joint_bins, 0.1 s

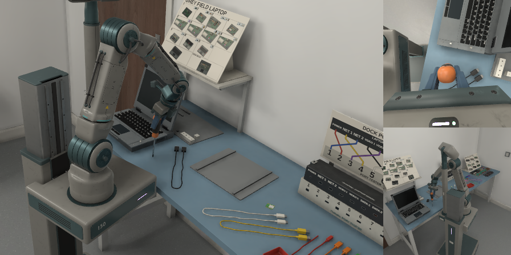R joints -91 15 -7 121 30 52 61, 16 398 166, -37 -2 -93, -4 100 0, 32. Torso joints 490. Base. Camera 963 -824 1013, -47 74 -48, 82 57 8

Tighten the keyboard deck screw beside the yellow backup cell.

119 127 126 127 111 126 147 66 128 128 128 128
